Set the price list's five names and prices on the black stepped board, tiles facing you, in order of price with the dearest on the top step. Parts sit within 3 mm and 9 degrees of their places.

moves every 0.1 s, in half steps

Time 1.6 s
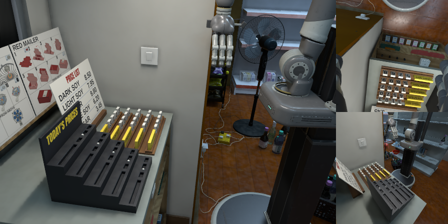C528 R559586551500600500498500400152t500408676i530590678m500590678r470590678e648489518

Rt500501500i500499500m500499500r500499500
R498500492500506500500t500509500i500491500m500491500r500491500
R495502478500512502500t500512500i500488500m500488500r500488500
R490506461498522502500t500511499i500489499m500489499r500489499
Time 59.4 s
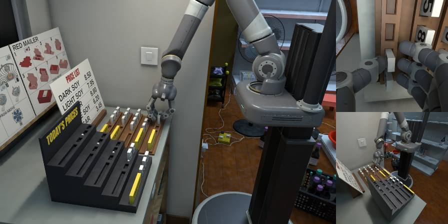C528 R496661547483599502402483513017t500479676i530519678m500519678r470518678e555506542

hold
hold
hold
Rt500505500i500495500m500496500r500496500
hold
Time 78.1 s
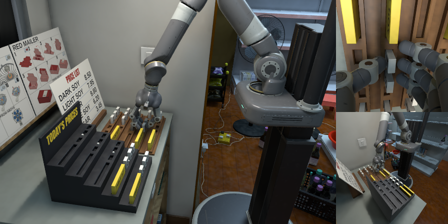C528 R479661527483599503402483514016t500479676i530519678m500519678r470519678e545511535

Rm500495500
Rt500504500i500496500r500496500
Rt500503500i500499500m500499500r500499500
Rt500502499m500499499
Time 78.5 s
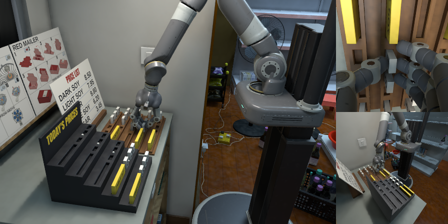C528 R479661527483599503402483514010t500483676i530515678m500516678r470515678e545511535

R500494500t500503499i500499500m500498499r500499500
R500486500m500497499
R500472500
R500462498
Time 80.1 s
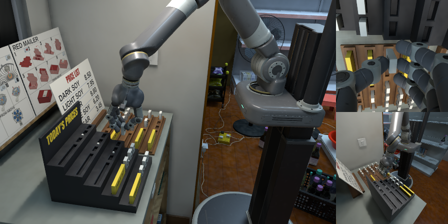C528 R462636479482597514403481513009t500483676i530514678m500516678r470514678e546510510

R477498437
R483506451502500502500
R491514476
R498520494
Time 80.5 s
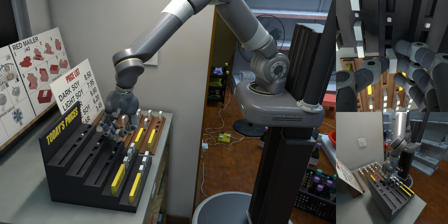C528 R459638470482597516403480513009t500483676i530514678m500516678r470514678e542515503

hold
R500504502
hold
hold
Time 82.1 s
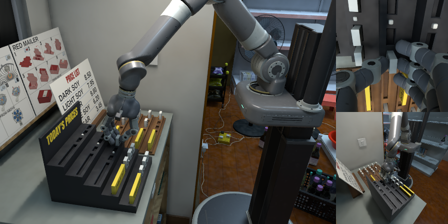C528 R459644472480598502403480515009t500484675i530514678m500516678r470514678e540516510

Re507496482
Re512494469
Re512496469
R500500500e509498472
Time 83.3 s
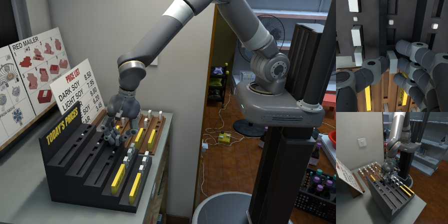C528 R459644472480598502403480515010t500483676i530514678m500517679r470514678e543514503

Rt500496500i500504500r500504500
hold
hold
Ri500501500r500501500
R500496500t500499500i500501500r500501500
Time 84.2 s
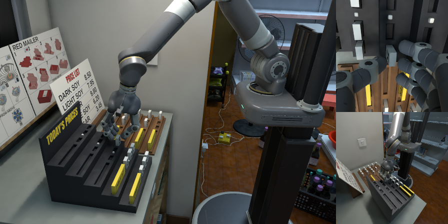C528 R460640475480598503403480515016t500479676i530519678m500519678r470519678e545512505

R516488573
R522494585500500498500
R527498594
R529504602
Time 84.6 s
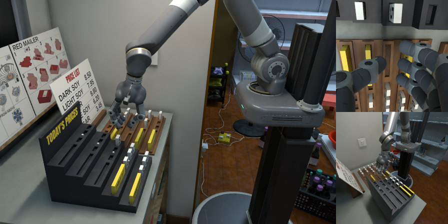C528 R463639490480598502403480515017t500479676i530519678m500519678r470519678e550507514

R529508604500500498500
R531512604
R531512602
R531514602
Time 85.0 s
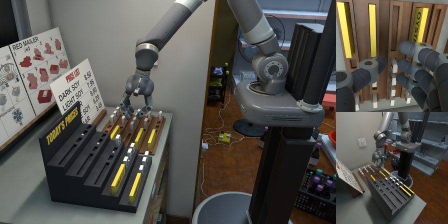C528 R471641516481598502403481515017t500479676i530519678m500519678r470519678e554504525

R531518602500500498500
R531520604
R531522602
R529522598502502498500
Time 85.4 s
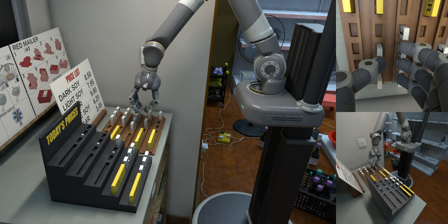C528 R478645539482598502403482515017t500479676i530519678m500519678r470519678e556504535

R527524590
R524524579
R522524567
R516524547
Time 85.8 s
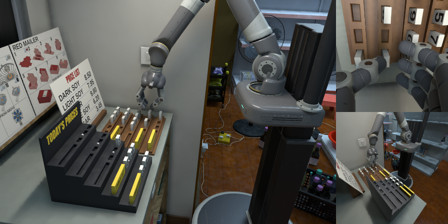C528 R483651557483598503403483515017t500479676i530519678m500519678r470519678e556506545

R507522520
R500518504
R500510500
hold
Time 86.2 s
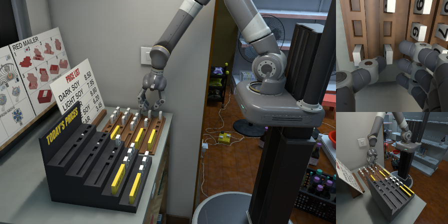C528 R484655560483598503403483515017t500479676i530519678m500519678r470519678e554508547

hold
hold
R498514498500498500500
R500530498
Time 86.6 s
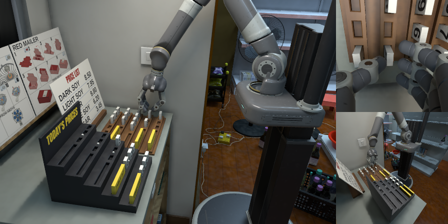C528 R484656560483598503403483515017t500479676i530519678m500519678r470519678e553508547

R500532500
R500524500
hold
R500502500
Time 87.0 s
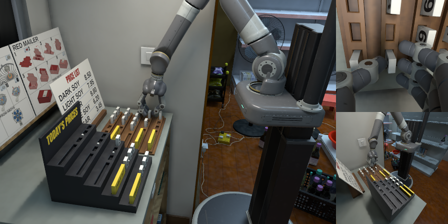C528 R484661560483598503403483515017t500479676i530519678m500519678r470519678e550511548

R500500500
hold
Rt500504500i500496500m500497500r500496500
Rt500505500m500496500
Ri500496500m500496500r500496500
Rt500501500i500499500m500499500r500499500
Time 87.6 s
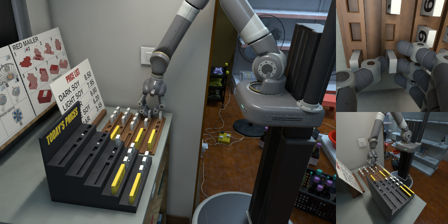C528 R484661560483598503403483514011t500482676i530515678m500516678r470515678e550511548

R500498500t500502499i500499500m500499500r500499500
R500492500t500503499i500499500m500498500r500499500
R500484500
R500474500m500498499
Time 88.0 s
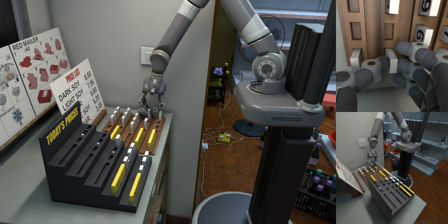C528 R484659560483598503403482514010t500483676i530514678m500517678r470514678e551510547

R500466496i500499500m500497499r500499500
R495460480
R490458459
R483458439
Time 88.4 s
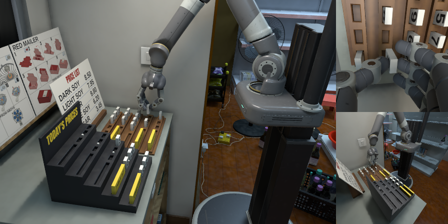C528 R482650554483598503403482515009t500484676i530513678m500516678r470513678e556506543

R480460427502500498500
R478460417
R477462409502500500500e506488454
R475464405504500500500e504492454
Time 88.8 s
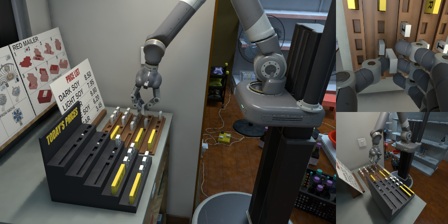C528 R478642537483598504403483514009t500484676i530513678m500516678r470513678e558502533

R473464400504500500500
R473468398504500500500
R473470398504500500500
R473472398504500500500
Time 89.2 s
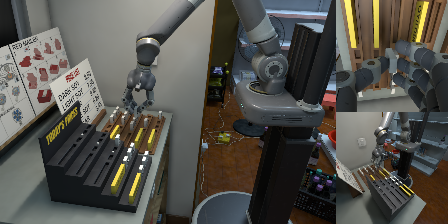C528 R472635515483598508403482514009t500484676i530513678m500516678r470513678e558501521

R473474398504500500500
R473478398504500500500
R471480398
R473484398502500500500
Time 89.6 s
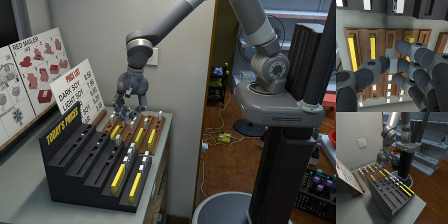C528 R466629492483598511403482514009t500484676i530513678m500516678r470513678e554504511

R473488402504500500500
R475496407504500500500
R476502415
R480512429502500502500
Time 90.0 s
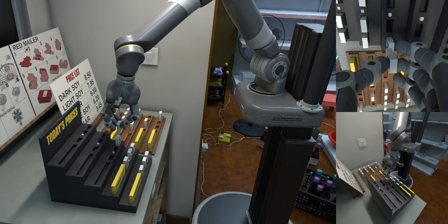C528 R460628469483598514403481513009t500484676i530513678m500516678r470513678e548510501

R483522443
R488532461
R489540477
R494536492
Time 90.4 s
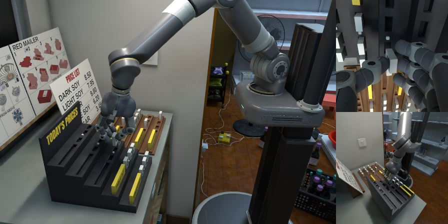C528 R458636461483597514403481513009t500484676i530513678m500516678r470513678e543517494

R500526498
R502512500
hold
hold
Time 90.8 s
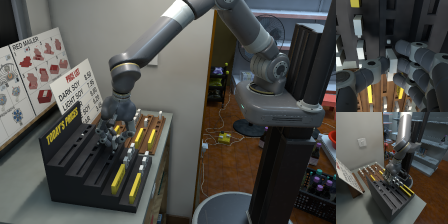C528 R458639461482597514403481513009t500484676i530513678m500516678r470513678e542518493

R500504502502498502500
R498508502
R500510500
R500510500
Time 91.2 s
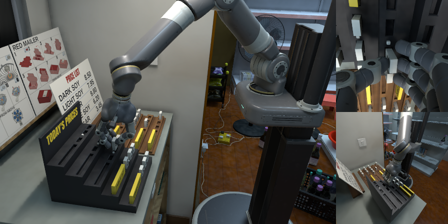C528 R457640461481597515403480512009t500484676i530513678m500516678r470513678e542519493

R500508498
R500508498498500500500
R502512506488500503500
R501516514478500505500
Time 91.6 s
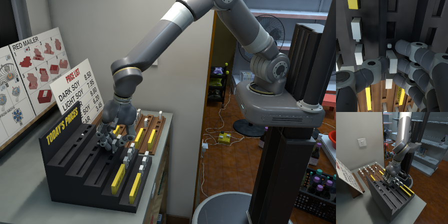C528 R457643461481597511403479513009t500484676i530513678m500516678r470513678e541519494

R499510512482500503500
R500504504
hold
hold
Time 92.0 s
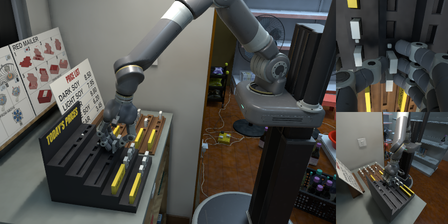C528 R457644462479598504403479515009t500484676i530513678m500516678r470513678e541517499

Rt500501500
Rm500499500
Rt500499500i500501500m500501500r500501500
Rt500498500i500503500m500502500r500502500
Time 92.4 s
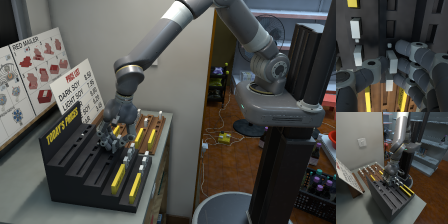C528 R457644463479598504403479515011t500483676i530514678m500517678r470514678e541517499

Rt500496500i500504500m500504500r500504500
hold
Ri500503500m500501500r500503500
Rr500502500
